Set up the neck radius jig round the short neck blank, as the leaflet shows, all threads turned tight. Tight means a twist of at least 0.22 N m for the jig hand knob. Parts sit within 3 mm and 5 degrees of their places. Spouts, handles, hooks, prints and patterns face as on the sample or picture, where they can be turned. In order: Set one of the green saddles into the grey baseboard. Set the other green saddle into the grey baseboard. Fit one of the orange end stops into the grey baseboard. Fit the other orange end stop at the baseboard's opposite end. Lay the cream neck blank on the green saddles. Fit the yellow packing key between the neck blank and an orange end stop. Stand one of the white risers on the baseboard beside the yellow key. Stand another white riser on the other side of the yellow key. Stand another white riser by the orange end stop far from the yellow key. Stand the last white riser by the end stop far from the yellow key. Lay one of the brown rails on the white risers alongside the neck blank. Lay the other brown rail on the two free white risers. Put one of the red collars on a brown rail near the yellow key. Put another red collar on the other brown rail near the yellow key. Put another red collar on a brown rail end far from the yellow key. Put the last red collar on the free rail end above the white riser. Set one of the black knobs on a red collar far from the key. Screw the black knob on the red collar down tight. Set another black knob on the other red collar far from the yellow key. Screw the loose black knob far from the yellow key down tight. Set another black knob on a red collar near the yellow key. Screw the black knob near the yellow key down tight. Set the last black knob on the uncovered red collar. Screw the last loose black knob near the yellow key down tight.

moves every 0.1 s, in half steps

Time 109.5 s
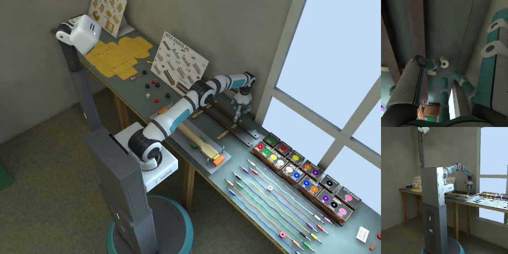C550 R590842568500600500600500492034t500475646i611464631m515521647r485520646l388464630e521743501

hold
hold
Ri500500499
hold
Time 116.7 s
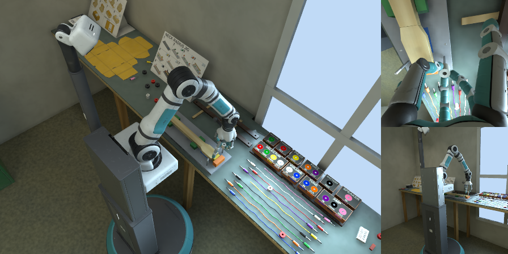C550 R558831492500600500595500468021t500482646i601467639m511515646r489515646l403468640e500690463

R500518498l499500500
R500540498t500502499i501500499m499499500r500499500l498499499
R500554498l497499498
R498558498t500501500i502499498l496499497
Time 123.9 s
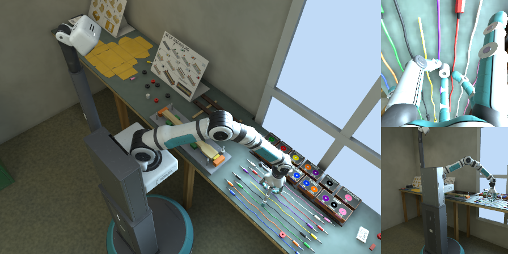C550 R618851437500600500598500482033t500476646i608465633m514520646r485520647l387463629e538725440

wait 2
Rt500503500m498498500r502497500
Rt500504500m497496500r503496500
Rt500504500r503496500
Rt500504500m498496500r503496500
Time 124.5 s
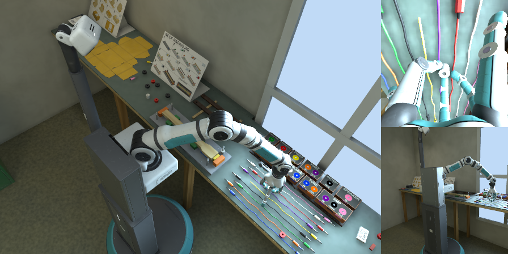C550 R618851437500600500598500482025t500479646i608465633m512517647r488517647l387463629e538725440

Rt500503499i503499497m499498499r502497499l502501501
Rt500500501i504499496m500499500r501499500l501500500
Rt500501500m499499500r501498499
Rt500504498i502499498m498497499r502496498l501500502
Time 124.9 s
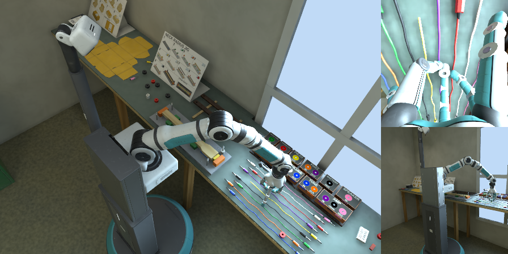C550 R618851437500600500598500482023t500480647i608465633m512516646r489516647l389464630e538725440

R498486500i499500500r503496498l502501502
R498468500i498500502l504501504
R496442501500504500500t500503499i498501502l506502505
R492418501500510500500m498497499l506502505
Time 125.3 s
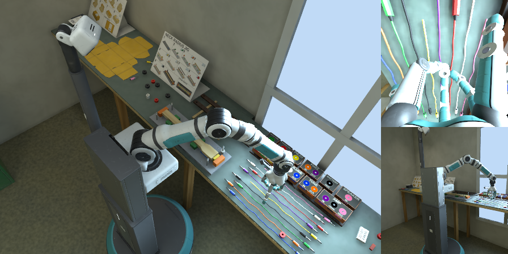C550 R618842437500600500598500479020t500482646i606466636m511515646r490515646l393465634e535721440

R477406506500516500500i499500501l506502505
R456408516500524500500l506502505
R434424526500530500500i499500501m498498498l506502504
R416448532500536500500m498499499r501497499l503501502
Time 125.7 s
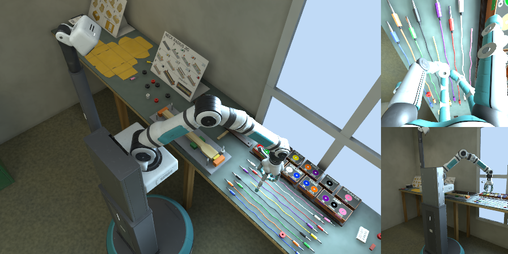C550 R607824442501600500592499460020t500481646i605466636m511514646r490515646l400467639e524706442

R405472536500540502500t500502499i501500499r501498499
R399488539500540502500m499499499
R397496539500542502500
R397498539500544502500l499500499
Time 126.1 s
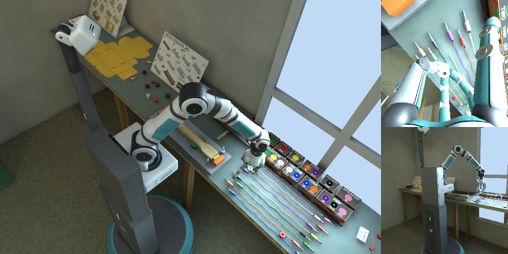C550 R585822450500600500574500433020t500481646i603467638m511515646r489515646l400467639e510694445

R397498539500544502500t500503499m499498499r502497499
R399498539500544500500t500504498l500501500
R399498539500542500500i503499498r502497498l501500501
R399498539500538502500l502500501
